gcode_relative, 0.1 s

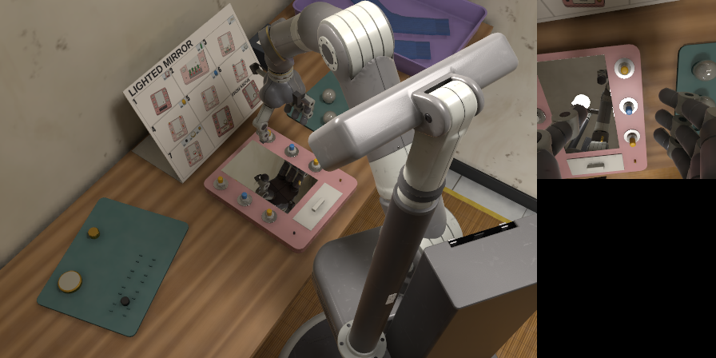R 585 89 127, 0 -3 -100, 42 -91 3, 90, tips 0 -64 176, 30 50 178, 0 49 178, -30 51 178. Base. Camera -357 431 1270, 55 -18 -81, -31 -95 0

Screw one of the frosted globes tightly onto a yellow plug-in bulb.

G91 G1 X15.2 Y-15.9 Z-0.1 A0.2 B0.0 C9.2 S70.2
M100 (thumb) 0.0 3.1 -0.2
M100 (index) 0.0 -3.7 0.0
M100 (middle) 0.0 -3.1 0.0
M100 (ring) 0.0 -3.7 0.0
